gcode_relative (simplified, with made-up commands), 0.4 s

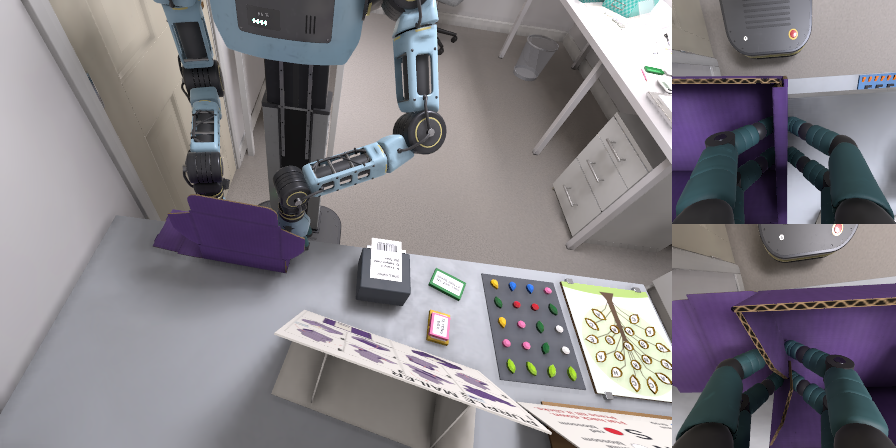R 374 -140 799, 14 -1 -99, 11 99 0, 0, tips 18 -6 129, 19 7 129, -19 8 128, -19 -5 129. L 379 56 811, 0 0 -100, 8 100 0, 3, tips 19 8 128, 19 -12 129, -19 -11 128, -19 8 128. Base. Camera 860 129 1582, -59 4 -81, -8 99 10

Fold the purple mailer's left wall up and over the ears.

T1 G91 G1 X-3.7 Y62.4 Z-0.1 A-0.1 B0.0 C-11.2 S0.0
T2 G91 G1 X34.4 Y54.8 Z0.0 A0.0 B-0.3 C-11.7 S0.0
T2 M100 (thumb) 0.0 -1.1 -0.7
T2 M100 (index) 0.0 2.0 -1.8
T2 M100 (middle) 0.0 1.9 -1.8
T2 M100 (ring) 0.0 -2.1 -1.7
